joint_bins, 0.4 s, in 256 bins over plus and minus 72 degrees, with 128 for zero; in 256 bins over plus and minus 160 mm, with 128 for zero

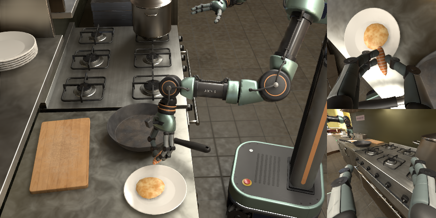R joints 2 40 62 129 -79 -24, 486 -351 155, 46 88 -13, 89 -45 10, 126, tips 0 -75 146, 12 74 147, -12 74 147. L joints 7 39 81 12 -84 141, 461 595 79, 7 46 -89, 83 -52 -20, 13, tips 0 16 145, 12 -13 146, -12 -16 147. Torso joints 754. Camera 194 1445 974, 22 -75 -62, -96 -27 -1

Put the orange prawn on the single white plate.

128 128 128 128 128 128 255 128 128 128 128 128 128 128 128 128 118 145 115 148 147 132 0 128 128 128 128 128 128 128 128 128 128
